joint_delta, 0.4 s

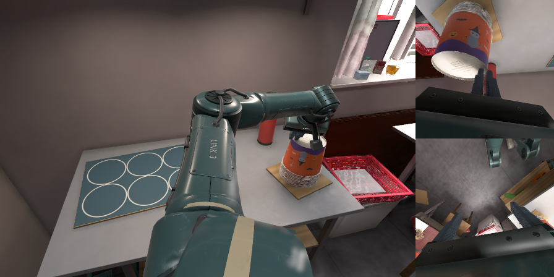R joints -7 128 28 125 -49 81 -136, 315 -269 1006, 0 0 -100, 0 100 0, 110. L joints 91 17 -98 67 -116 70 -119, 666 108 846, 52 11 -85, -8 99 8, 8. Torso joints 276. Base. Camera 7 215 1259, 79 23 -57, 28 -96 0

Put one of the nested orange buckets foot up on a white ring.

R496502501495501500497500 L492489494479499497490497 B500500500
